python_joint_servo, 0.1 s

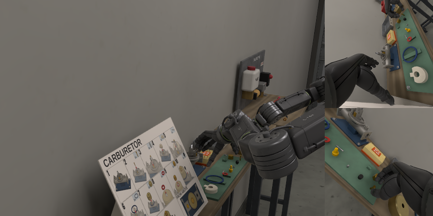R joints 43 60 -75 119 23 -60 67, 459 -209 35, 0 0 -100, 100 9 0, 20, tips 13 23 105, 18 56 105, 3 56 105, -10 56 102, -23 58 92. L joints 55 56 -76 124 28 -48 16, 498 127 127, 44 13 -89, -52 84 -14, 81, tips 13 10 103, 18 -89 104, 3 -90 105, -11 -90 102, -24 -88 86. Torso joints 857. Base. Camera 95 1419 661, 39 -88 -27, -91 -42 5
right.servo_j([0.752, 1.047, -1.302, 2.085, 0.400, -1.050, 1.175])
right.gripper.move(0.020)
right.move_thumb(0.013, 0.023, 0.105)
right.move_index(0.018, 0.056, 0.105)
right.move_middle(0.003, 0.056, 0.105)
right.move_ring(-0.010, 0.056, 0.102)
right.move_little(-0.023, 0.058, 0.092)
left.servo_j([0.955, 0.972, -1.328, 2.159, 0.495, -0.842, 0.277])
left.gripper.move(0.081)
left.move_thumb(0.013, 0.010, 0.103)
left.move_index(0.018, -0.089, 0.104)
left.move_middle(0.003, -0.090, 0.105)
left.move_ring(-0.011, -0.090, 0.102)
left.move_little(-0.024, -0.088, 0.086)
torso.move(0.857)
base.move(0.000, 0.000, 0.000)

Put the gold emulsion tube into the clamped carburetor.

right.servo_j([0.737, 1.036, -1.307, 2.065, 0.379, -1.035, 1.181])
right.gripper.move(0.021)
right.move_thumb(0.013, 0.023, 0.104)
left.move_middle(0.003, -0.089, 0.105)
